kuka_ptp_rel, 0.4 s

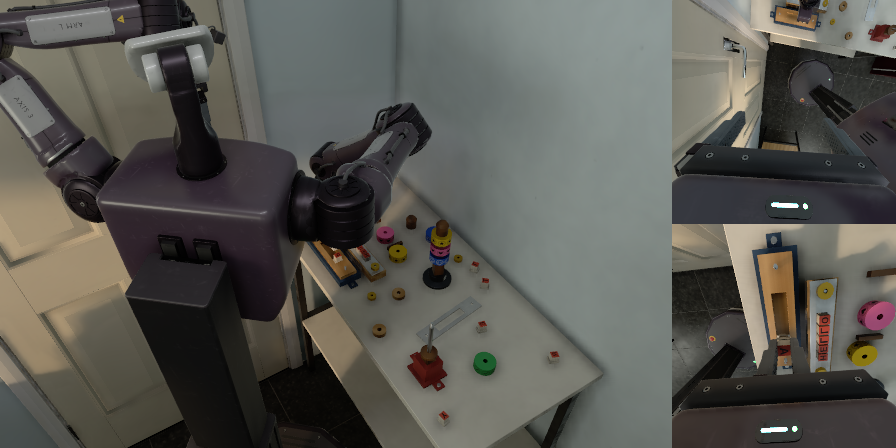R joints 87 16 -128 81 -50 3 -63, 480 -99 91, 0 0 -100, 65 -76 0, 17. L joints -9 146 58 122 -76 65 122, 322 140 585, 0 0 -100, -70 -71 0, 110. Torso joints 904. Base. Camera -614 -384 1227, 70 18 -69, 20 -98 -5

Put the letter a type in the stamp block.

R: PTP_REL {A1 -1.46, A2 -1.55, A3 -0.18, A4 -2.34, A5 0.62, A6 0.12, A7 -0.53}
R: GRIP(0.1)
L: PTP_REL {A1 0.03, A2 0.01, A3 0.14, A4 0.07, A5 0.02, A6 0.06, A7 0.16}
